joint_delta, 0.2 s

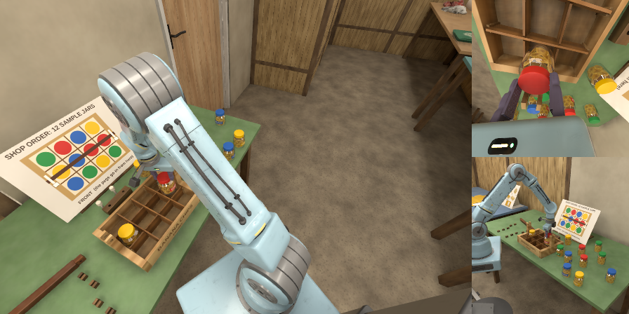R joints -21 38 -10 107 1 42 29, 540 116 139, -1 1 -100, 61 79 0, 46. Torso joints 526. Base. Camera 5 140 752, 55 -38 -75, -57 -82 0

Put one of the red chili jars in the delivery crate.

R505519506504513471503490 B500500500
